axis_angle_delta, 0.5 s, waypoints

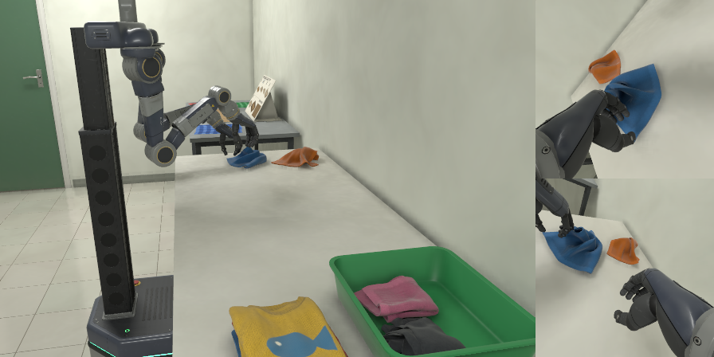R 429 -23 943, 0 0 -100, 86 51 0, 29, tips 15 25 124, 21 69 125, 4 69 125, -13 69 122, -28 72 109. L 404 264 837, 3 -2 -100, -91 42 -3, 30, tips 15 -24 125, 21 -69 125, 4 -69 125, -13 -69 121, -27 -72 109. Base. Camera 207 -1797 1377, 17 94 -31, 98 -18 -1

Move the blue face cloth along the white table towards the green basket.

right position: 0.0 0.0 0.0; gripper: 2.9; thumb: 0.0 0.0 0.0; index: 0.0 0.0 0.0; middle: 0.0 -0.1 0.0; little: 0.0 0.0 0.0
left position: -0.1 0.0 -1.9; rotation: 0.71 -0.67 0.21 0.2; thumb: 0.0 0.0 0.0; index: 0.1 -0.1 0.0; middle: 0.0 -0.1 0.0; ring: 0.0 -0.1 0.0; little: 0.0 0.0 0.0
base: 0.0 0.0 0.0
